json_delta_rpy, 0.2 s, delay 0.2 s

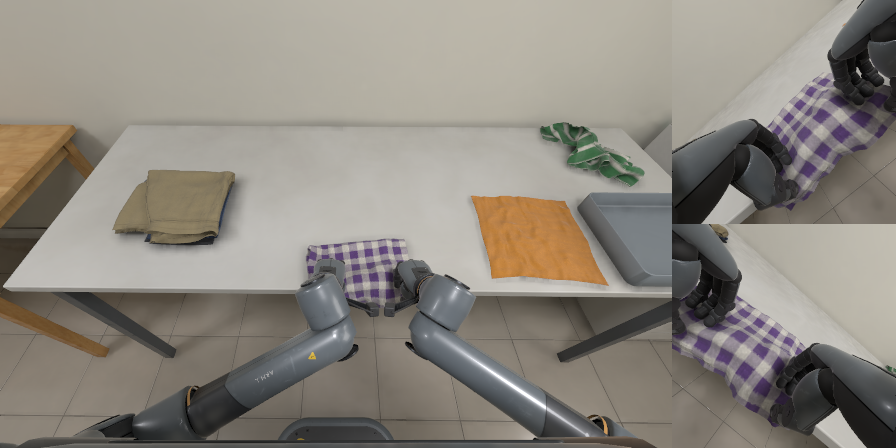R 430 -159 820, 1 0 -100, 100 5 1, 22, tips 17 28 123, 25 67 124, 6 67 125, -14 66 121. L 432 3 823, 2 1 -100, -100 6 -2, 21, tips 17 -28 124, 25 -65 124, 6 -66 125, -14 -66 121. Base. Head 0 52. Camera 125 0 1464, 62 0 -78, 0 -100 0

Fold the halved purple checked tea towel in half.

{"right": {"position": {"x": -7.1, "y": -2.8, "z": 8.7}, "rotation": {"roll": 0.0, "pitch": -3.2, "yaw": 0.5}, "grip": 0.28, "thumb": {"thumb_x": -0.1, "thumb_y": -2.9, "thumb_z": 0.0}, "ring": {"ring_x": 0.0, "ring_y": 1.1, "ring_z": 0.0}}, "left": {"position": {"x": -8.5, "y": 6.1, "z": 8.9}, "rotation": {"roll": 0.0, "pitch": -3.2, "yaw": -0.4}, "grip": 0.27, "thumb": {"thumb_x": -0.1, "thumb_y": 2.0, "thumb_z": 0.0}, "index": {"index_x": 0.0, "index_y": -1.9, "index_z": 0.1}, "middle": {"middle_x": 0.0, "middle_y": -1.2, "middle_z": 0.2}, "ring": {"ring_x": 0.2, "ring_y": -2.2, "ring_z": 0.0}}}
